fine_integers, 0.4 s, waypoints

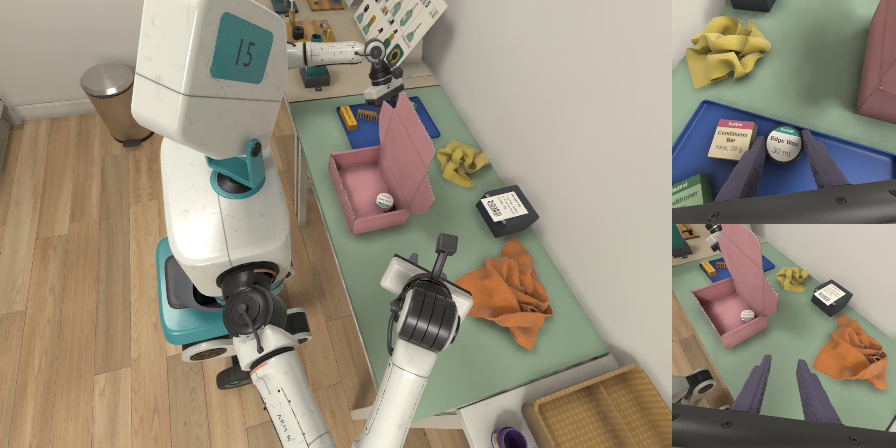R 374 -244 250, 48 47 -74, 70 -71 0, 38. L 590 293 24, 25 -52 -82, -90 -43 0, 53. Base. Camera 75 -427 844, 23 45 -86, 95 -30 10
37436,-24441,24963,-24963,-10246,-9631,3782,58998,29326,2384,23045,-14494,7302,5311,0,0,0

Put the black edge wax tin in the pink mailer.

37432,-24443,24963,-24963,-10246,-9631,3782,56837,33505,10880,23047,-14494,7331,4707,-9,-2,1
